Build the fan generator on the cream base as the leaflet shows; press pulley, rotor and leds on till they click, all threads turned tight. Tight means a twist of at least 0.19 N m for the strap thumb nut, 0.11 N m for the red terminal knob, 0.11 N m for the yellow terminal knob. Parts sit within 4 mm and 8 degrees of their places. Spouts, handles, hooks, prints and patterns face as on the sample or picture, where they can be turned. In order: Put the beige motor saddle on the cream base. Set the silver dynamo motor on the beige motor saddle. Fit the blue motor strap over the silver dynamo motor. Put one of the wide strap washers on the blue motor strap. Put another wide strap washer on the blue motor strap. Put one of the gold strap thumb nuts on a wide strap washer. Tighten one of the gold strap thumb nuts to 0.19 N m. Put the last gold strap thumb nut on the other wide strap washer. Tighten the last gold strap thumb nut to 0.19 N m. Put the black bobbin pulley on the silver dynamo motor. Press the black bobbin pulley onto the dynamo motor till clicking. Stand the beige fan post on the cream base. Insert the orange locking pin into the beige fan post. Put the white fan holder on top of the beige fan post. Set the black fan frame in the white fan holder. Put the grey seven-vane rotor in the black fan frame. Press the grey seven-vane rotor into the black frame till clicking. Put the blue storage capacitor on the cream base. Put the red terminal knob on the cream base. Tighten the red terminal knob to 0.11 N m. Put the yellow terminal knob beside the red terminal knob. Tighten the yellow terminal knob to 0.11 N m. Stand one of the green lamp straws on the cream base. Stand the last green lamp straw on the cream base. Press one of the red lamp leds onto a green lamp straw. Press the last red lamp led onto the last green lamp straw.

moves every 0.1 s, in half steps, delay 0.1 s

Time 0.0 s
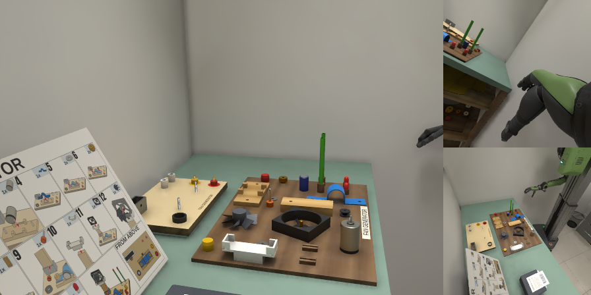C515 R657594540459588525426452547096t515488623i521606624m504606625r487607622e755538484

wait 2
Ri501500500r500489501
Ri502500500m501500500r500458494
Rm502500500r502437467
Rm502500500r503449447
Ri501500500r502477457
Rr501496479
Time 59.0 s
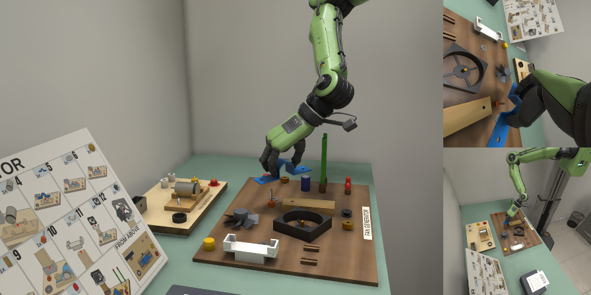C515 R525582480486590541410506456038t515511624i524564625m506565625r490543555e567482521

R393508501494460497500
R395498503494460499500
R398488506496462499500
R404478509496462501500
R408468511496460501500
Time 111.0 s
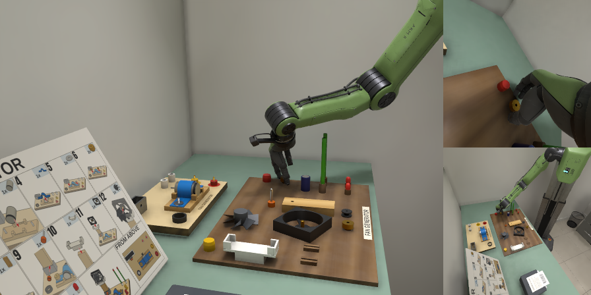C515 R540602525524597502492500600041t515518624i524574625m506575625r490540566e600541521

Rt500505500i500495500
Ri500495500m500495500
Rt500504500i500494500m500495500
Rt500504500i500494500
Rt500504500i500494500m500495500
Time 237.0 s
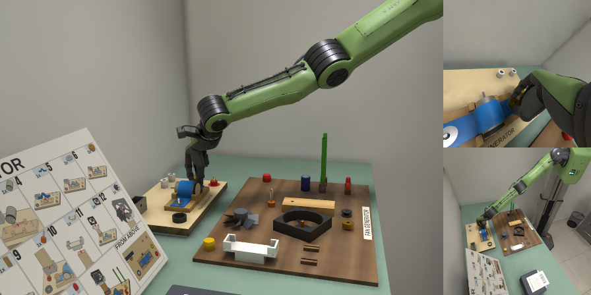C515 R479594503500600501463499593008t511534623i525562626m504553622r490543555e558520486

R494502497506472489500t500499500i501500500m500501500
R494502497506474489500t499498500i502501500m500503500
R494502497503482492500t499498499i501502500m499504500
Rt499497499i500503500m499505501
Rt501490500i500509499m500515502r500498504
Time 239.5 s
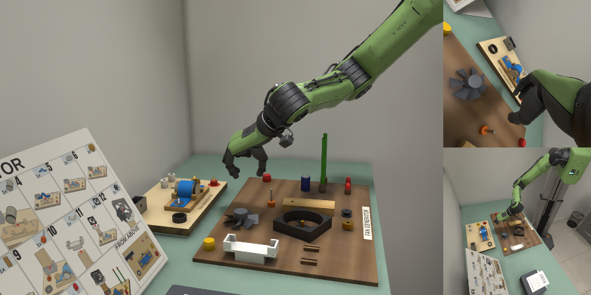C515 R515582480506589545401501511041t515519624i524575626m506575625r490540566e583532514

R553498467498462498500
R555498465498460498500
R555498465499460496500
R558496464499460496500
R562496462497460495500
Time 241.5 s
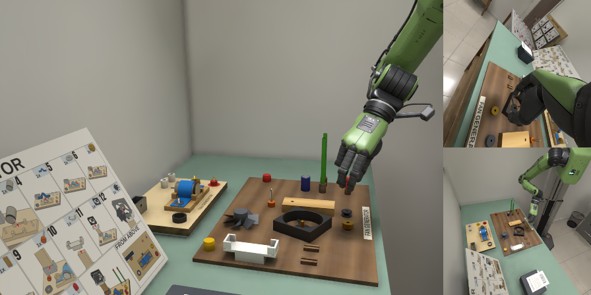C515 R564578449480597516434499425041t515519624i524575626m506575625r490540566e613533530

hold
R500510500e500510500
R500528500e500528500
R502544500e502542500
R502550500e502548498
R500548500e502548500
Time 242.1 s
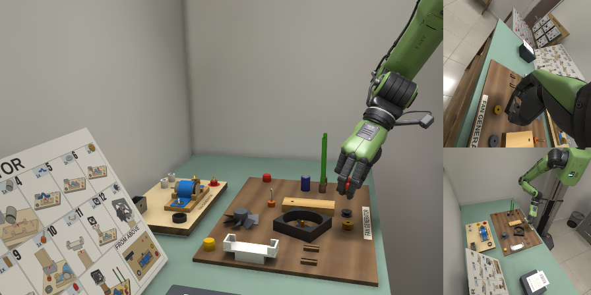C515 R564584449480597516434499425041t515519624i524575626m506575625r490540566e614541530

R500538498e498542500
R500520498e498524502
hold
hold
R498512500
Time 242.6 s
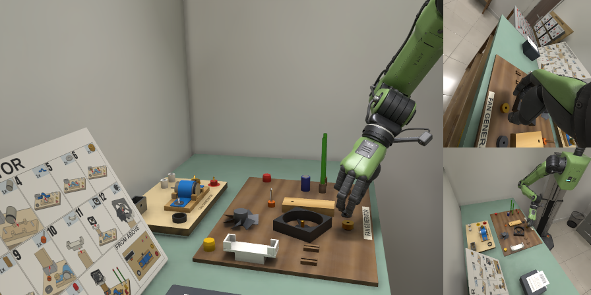C515 R564591449479597516434498425041t515519624i524575626m506575625r490540566e613547530

R496526501500500498500
R496534501
R496536501500500498500
R498532502
R498526502500500498500
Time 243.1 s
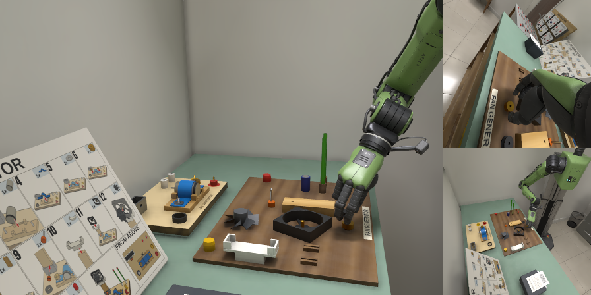C515 R563598449481597516434500425041t515519624i524575626m506575625r490540566e617549528

R500520502
R500516500
R500510500
hold
hold
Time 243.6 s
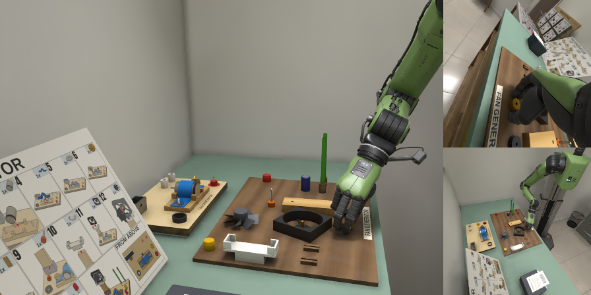C515 R563602449482597516434500425041t515519624i524575626m506575625r490540566e618549527

Rt500504500i500495500m500496500
Rt500505500i500494500m500495500
Rt500505500m500495500
Rt500504500i500494500m500495500
Rt500504500i500494500m500495500
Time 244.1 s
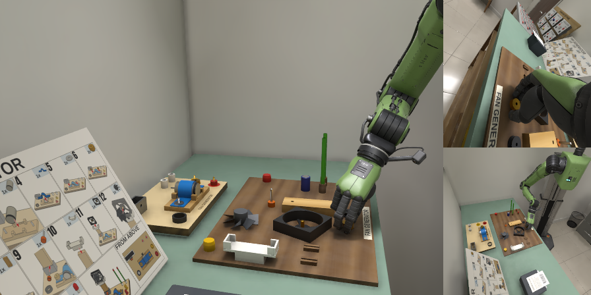C515 R563602449482597516434500425028t515525624i524568626m506568625r490540566e618549527

Rt500504500i500494500m500495500
Rt500504500i500494500m500495500
Rt500504500i500494500m500495500
Rt500504500i500493500m500495500
R500502500500500500500t500499500i500498499m500494500
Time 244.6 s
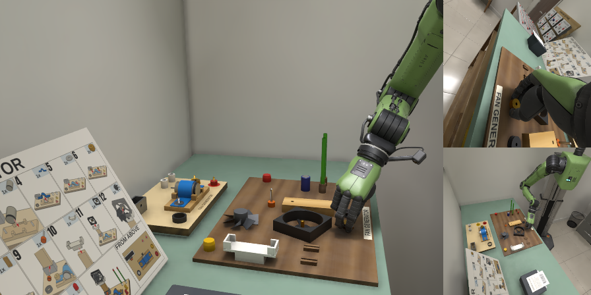C515 R563602449482597516434500425019t515528625i524562626m506562626r490540566e618549527

Rt501505499i499496499m500498499
Rt502513496i499494497m500497497r500500498
Rt502520494i498491497m500495496r500500497
Rt502519494m500494497
Ri498490497m500493498r500500497
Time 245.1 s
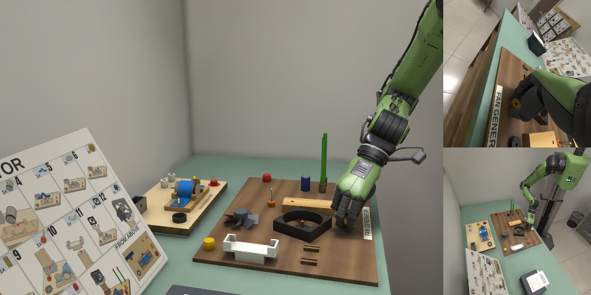C515 R563602449482597516434500425016t515529624i524561626m506561625r490540564e618549527

Rt502517495r500500497
hold
Rm499493497r500500497
hold
R498498502r500501497
R491480509503496505500
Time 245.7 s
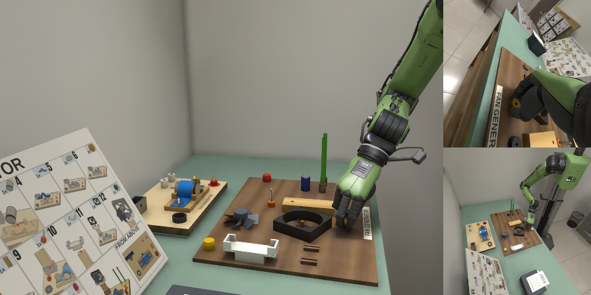C515 R563602449482597516434500425016t515530624i524561626m506561625r490540559e618549528

R481462518505492509500
R472460526508484513500r500501498
R465468531512474516500
R464474529516470516500
R466474528518468515500r500502499
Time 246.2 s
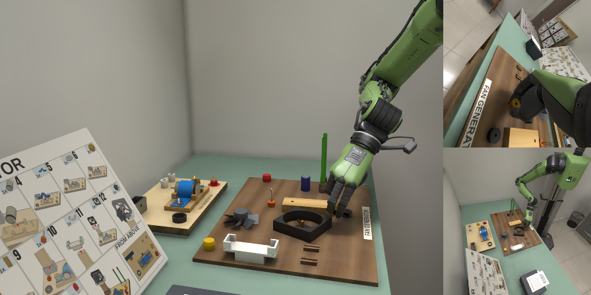C515 R556594456470593519446500416016t515530624i524561626m506561625r490542556e601534538

R468476524518468513500
R468478524521470511500
R470482524525472512500
R471482522527472512500
R471482522527474510500
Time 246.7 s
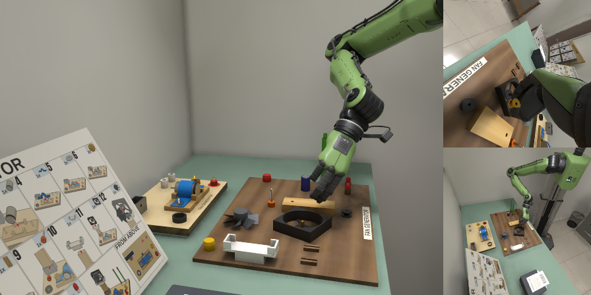C515 R548588462453585526469512406016t515530624i524561626m506561625r490544555e580511539

R467484522529476510500
R454488524529478510500
R440494522529480510500
R426508512516484502500
R417522502501488492500
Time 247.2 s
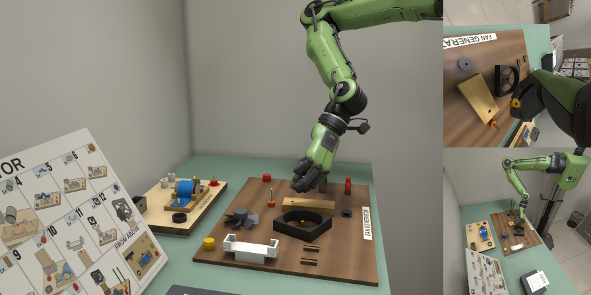C515 R535585468440573534487533407016t515530624i524561626m506561625r490544555e560489526

R428528496488490482500
R449526493479490475500
R466520495476490470500
R478512497476490470500
R486504500478490469500
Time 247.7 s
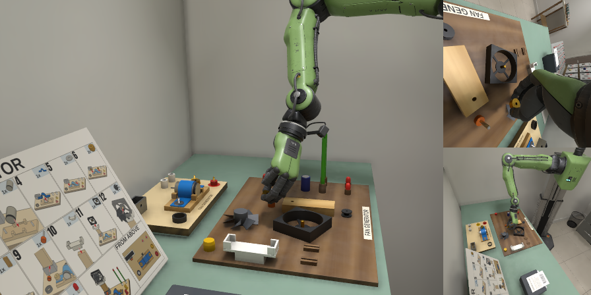C515 R521592467453586518501522402016t515530624i524561626m506561625r490544555e556484521

R492496503478490469500
R493488507480488469500
R496482514480486469500
R497474520480486467500
R498466526482488467500
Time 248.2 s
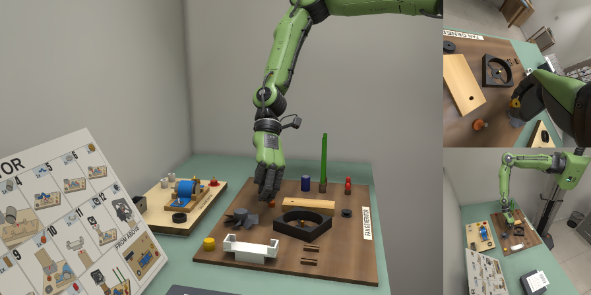C515 R519590468478598498515501401016t515530624i524561626m506561625r490544555e556484521

R495454534482488467500
R492444541484488469500
R483434552486490472500
R473428561489494476500
R461426565494500483500
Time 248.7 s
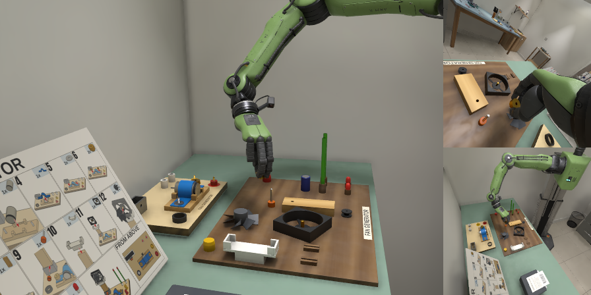C515 R517576478505598482522482404016t515530624i524561626m506561625r490544555e556484521

R452426566497504492500
R442430565500510500500
R437434562503516506500
R433440561505522511500
R431442561506526515500
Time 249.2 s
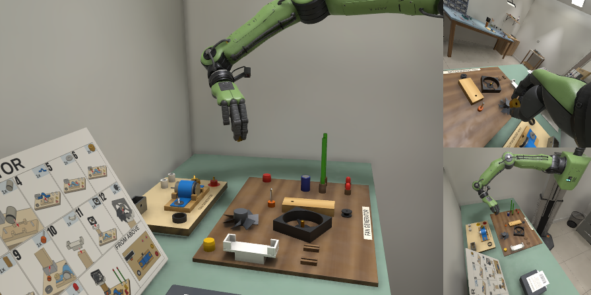C515 R503558495506598481513480403016t515530624i524561626m506561625r490544555e555483521

R429446561507528519500
R429446559511528520500
R431448557515526520500
R436450552519522521500
R448458541518518517500
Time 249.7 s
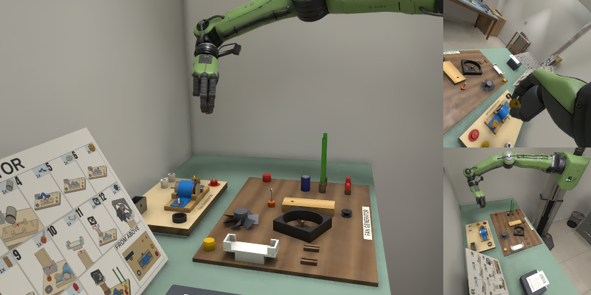C515 R483543513485599493491491401016t515530624i524561626m506561625r490544555e555481519

R460466529514514512500
R478482515509508507500
R491492505
hold
hold
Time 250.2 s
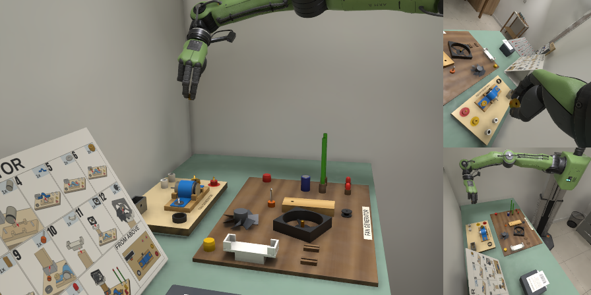C515 R477538517479598501485497401016t515530624i524561626m506561625r490544555e554479518

B500500501
B500500511
B500500528
R499500496 B500500547
R499500492t501517495i498489496m500494497 B500500558
R499498492 B500500559
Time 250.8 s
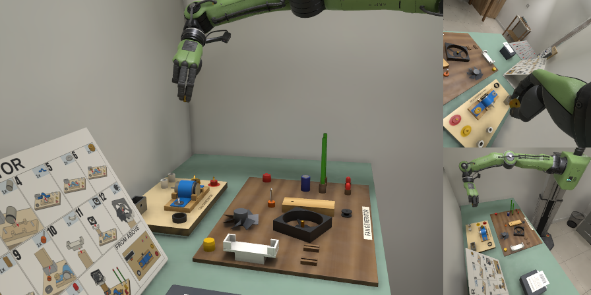C515 R472538499478598499494497400016t515530624i524561626m506561625r490544555e548479504

R501498496 B500500550
B500500532
R503500506
R503500508
hold
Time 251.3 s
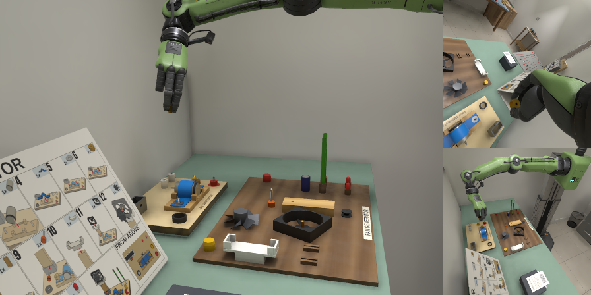C515 R469538474479598496506498400016t514530624i524561626m506561625r490544555e543479491

hold
R500498498
hold
hold
hold
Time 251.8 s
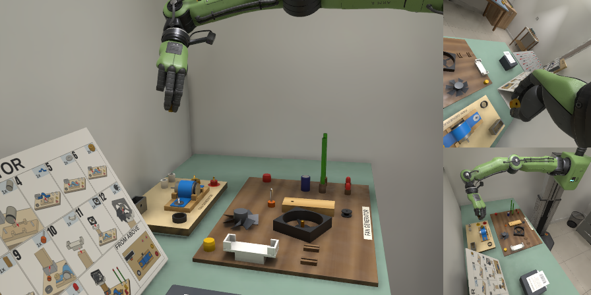C515 R469538475479598496506498400016t514530624i524561626m506561625r490544555e544479492

R502500502
R504500503500498500500
hold
hold
hold
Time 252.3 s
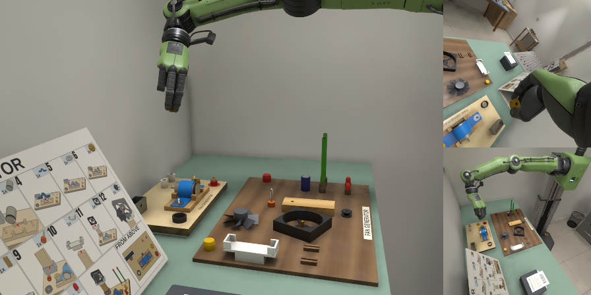C515 R469538475479598496507497400016t514530624i524561626m506561625r490544555e544480492

R500502500
R500510500e500510500
R500520500e500522500
R500532500e500534498
R500542500e500542500
R500552500e500546500
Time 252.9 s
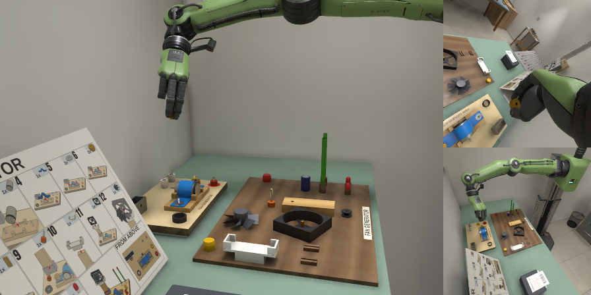C515 R469545475479598496507498400016t514530624i524561626m506561625r490544555e544486492

R500556500t503517495m500494498e500548502
R500554500e500548502
R500548500e500546500
R500546498e500546500
R500544498e500546500
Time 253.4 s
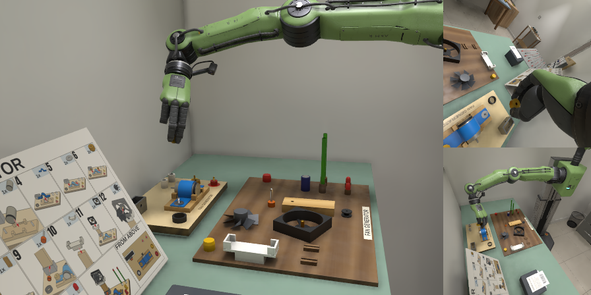C515 R469559475479598496507498400016t515529624i524561626m506561625r490544555e544499492

R500544500e500546500
R500544500e500546500
R500548500e500546500
R500546500e500546500
R500546500e500546500
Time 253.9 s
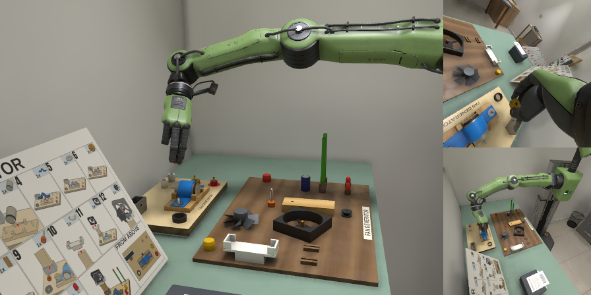C515 R469572475479598496507498400016t515529624i524561626m506561625r490544555e544511492

R500546500e500546500
R500546500e500546500
R500546500e500546500
R500546500e500546500
R500540498e500544498
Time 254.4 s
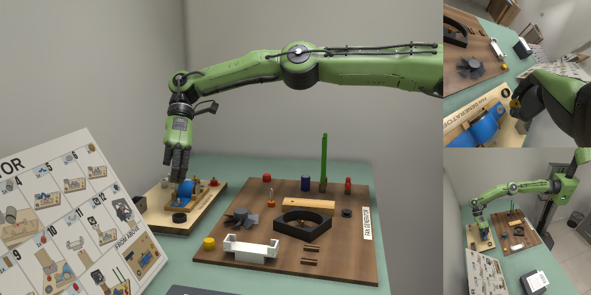C515 R469584475479598496507498400016t515529624i524561626m506561625r490544555e544524492

R500530500e499540496
R500518500e499526496
hold
hold
hold
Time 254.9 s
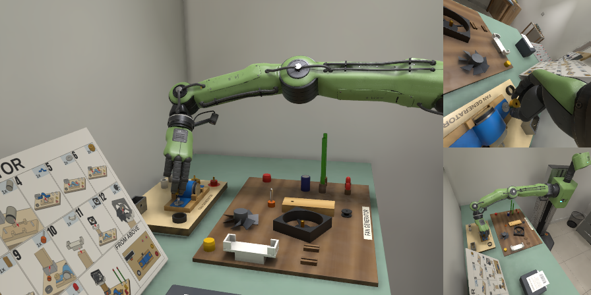C515 R469588475479598496507497400016t515529624i524561626m506561625r490544555e544529492

hold
R500502500
R500506498
R502510498
R502516500500502500500
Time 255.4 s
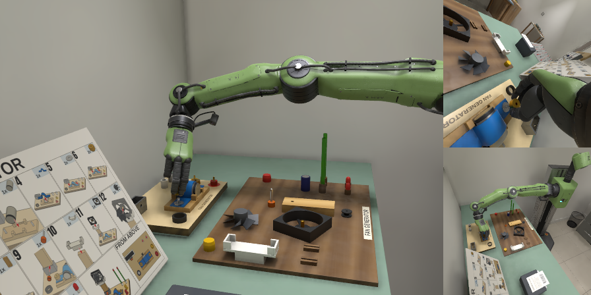C515 R469589475479598496507497400016t515529624i524561626m506561625r490544555e544529492

R500520500500504500500
R500518500500504500500
R500512500
R500506500500502500500
hold
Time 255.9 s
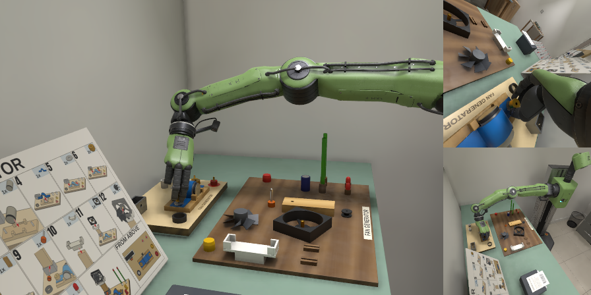C515 R469593475479598497504498400016t515530624i524561626m506561625r490544555e544530493

hold
R502500500
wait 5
Rt502509498i499495499m500497499
Rt501500500i500499500m500499500
Rt500498500i500501500m500502500
Rt500497500i500503500m500503500
Rt500497500i500504500m500504500
Rt500494500i500508500m500507500r500499503
Rt500497500i500506499r500497506
